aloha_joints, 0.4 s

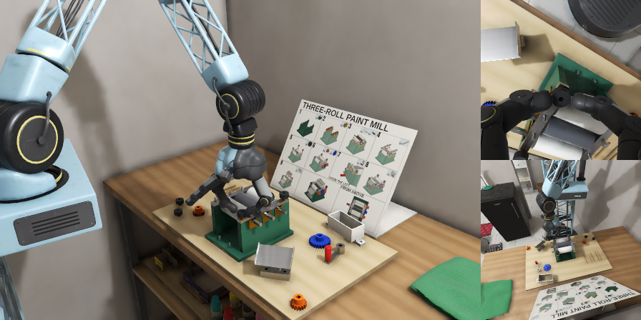R joints -35 40 -53 134 61 39 167, 503 -63 142, -3 4 -100, -62 79 5, 22, tips 0 -22 164, 30 126 156, 0 23 166, -30 126 156. Torso joints 576. Base. Camera 84 -971 720, 39 83 -41, 89 -45 -6
[-0.618, 0.703, -0.920, 2.334, 1.057, 0.677, 2.911, 0.14, 0.000, -0.022, 0.164, 0.030, 0.126, 0.156, 0.000, 0.023, 0.166, -0.030, 0.126, 0.156, 0.576, 0.000, 0.000, 0.000]

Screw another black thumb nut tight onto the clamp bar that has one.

[-0.539, 0.643, -0.796, 2.324, 0.898, 0.586, 2.369, 0.20, 0.000, -0.028, 0.158, 0.030, 0.125, 0.157, 0.000, 0.024, 0.161, -0.030, 0.125, 0.156, 0.576, 0.000, 0.000, 0.000]
